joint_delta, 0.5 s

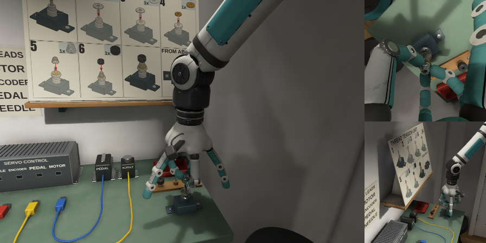R joints -60 39 100 0 41 36, 332 480 79, 0 0 -100, 91 41 0, 15, tips 0 -16 133, 94 -31 143, 9 12 133, -9 12 133, -90 -29 145. Torso joints 743. Camera -93 435 368, 94 13 -31, 16 -99 5

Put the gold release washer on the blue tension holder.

R501507497500496499486t500509494i495502502m496493495r505493495l500500500
